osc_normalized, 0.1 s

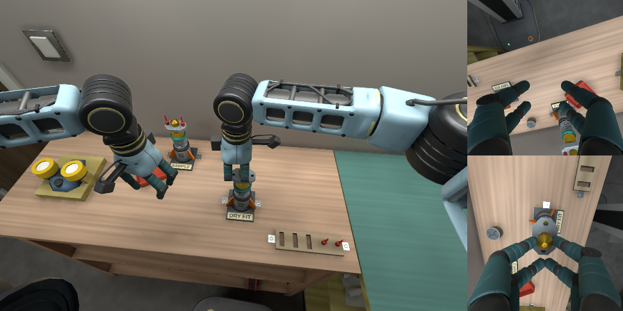R 426 54 1026, 0 0 -100, -99 -16 0, 19, tips 18 -18 131, 19 17 131, -19 6 127, -19 -7 127. L 346 232 1056, 0 0 -100, 23 97 0, 46, tips 19 31 131, 19 -31 131, -19 -31 131, -19 31 131. Base. Camera 128 14 1482, 60 9 -79, 15 -99 0

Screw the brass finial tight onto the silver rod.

[0.023, -0.010, 0.000, -0.004, 0.003, -0.354, 0.93, 0.000, 0.000, 0.000, 0.000, 0.000, 0.000, 0.000, 0.000, 0.000, 0.000, 0.000, 0.000, 0.000, 0.000, 0.000, 0.000, 0.000, 0.000, 0.18, 0.000, 0.000, 0.000, 0.000, 0.000, 0.000, 0.000, 0.000, 0.000, 0.000, 0.000, 0.000, 0.000, 0.000, 0.000]
